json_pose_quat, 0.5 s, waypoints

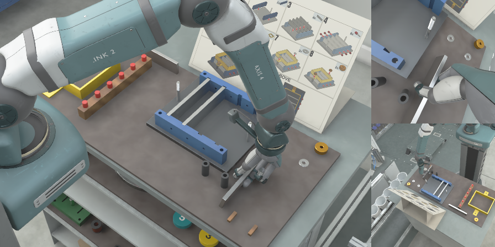R 432 -255 25, -59 12 -80, 78 -16 -60, 0, tips 53 44 116, 20 40 114, 6 40 64. Base. Camera -243 -622 1079, 52 42 -74, 63 -78 0
{"arm": {"position": [0.432, -0.255, 0.025], "rotation": [0.247, -0.734, -0.600, 0.201], "gripper": 0.000, "thumb": [0.053, 0.044, 0.116], "index": [0.020, 0.040, 0.114], "middle": [0.006, 0.040, 0.064]}, "base": [0.000, 0.000, 0.000]}

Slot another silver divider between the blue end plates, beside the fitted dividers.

{"arm": {"thumb": [0.051, 0.053, 0.113], "index": [0.020, 0.038, 0.111]}}
